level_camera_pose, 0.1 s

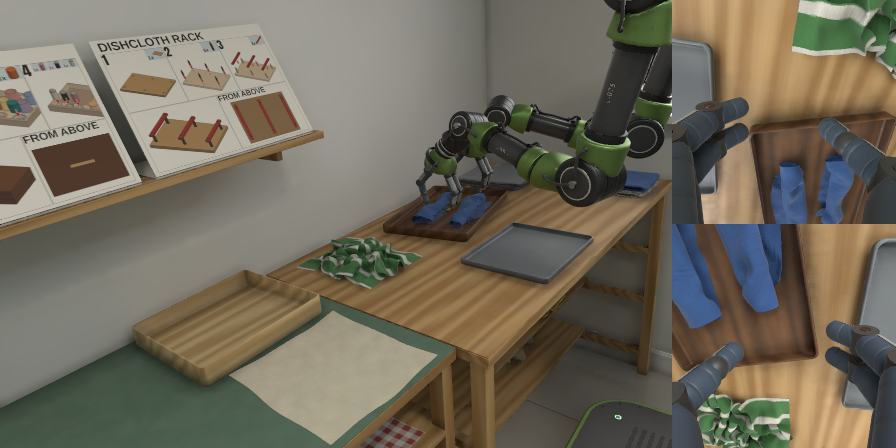R 338 482 1510, -10 99 9, 75 14 -64, 66, tips 0 -42 145, 12 41 146, -12 41 146. L 223 483 1378, -10 99 9, -75 -14 64, 56, tips 0 37 145, 12 -36 146, -12 -36 146. Base. Camera 635, -4 35 94, 99 12 0
R584620627490599509575514436066t500500500i500500500m500500500 L556621594490599509425486564056t500500500i500500500m500500500 B500500500

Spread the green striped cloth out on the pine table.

L556621594490599509425486564057i500499501 B492561491
